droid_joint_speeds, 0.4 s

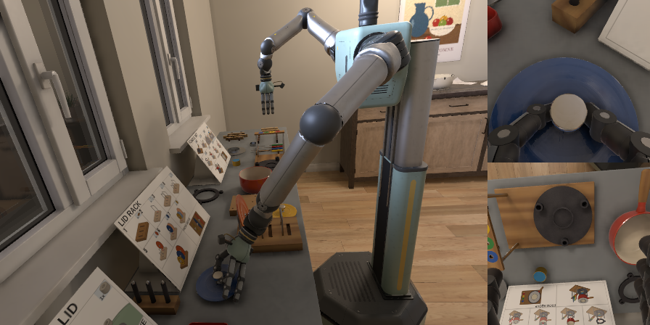R joints -30 128 21 121 -61 20 53, 440 -369 377, 0 0 -100, 0 100 0, 126, tips 0 -75 145, 23 74 147, 0 74 147, -23 74 147. L joints 64 46 -126 70 -6 -41 -128, 620 486 31, 62 39 -68, 54 -84 1, 11, tips 0 19 143, 23 -92 138, 0 -11 146, -23 -90 138. Torso joints 852. Base. Camera 413 1145 686, 12 -92 -37, -99 -8 -11

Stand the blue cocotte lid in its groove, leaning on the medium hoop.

[0.00, 0.00, 0.00, 0.00, 0.00, 0.00, 0.00, 0.00, 0.000, 0.000, 0.000, 0.000, 0.000, 0.000, 0.000, 0.000, 0.000, 0.000, 0.000, 0.000, 0.07, 0.25, 0.20, 0.27, -0.07, 0.06, 0.26, 1.00, 0.000, 0.000, 0.000, 0.000, 0.008, 0.005, 0.000, 0.000, 0.000, 0.000, 0.022, 0.011, 0.000, 0.000, 0.000, 0.000]
